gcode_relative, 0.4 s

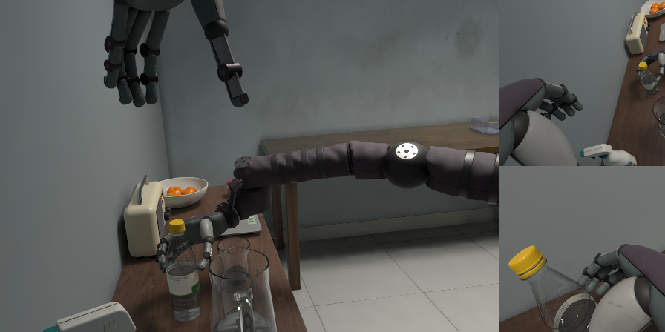R 762 177 918, -36 83 -43, 92 40 0, 72, tips 15 2 142, 21 87 141, 4 90 141, -12 93 136, -28 95 120. L 445 413 1312, 0 0 -100, -100 0 0, 114, tips 15 24 137, 21 -109 141, 4 -109 141, -13 -110 136, -28 -111 118. Camera 115 723 1358, 61 -74 -27, -78 -62 -6

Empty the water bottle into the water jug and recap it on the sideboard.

T1 G91 G1 X-1.6 Y3.2 Z-4.2 A0.0 B0.0 C0.0 S83.7
T1 M100 (index) 0.0 1.2 0.0
T2 G91 G1 X-0.1 Y0.1 Z0.0
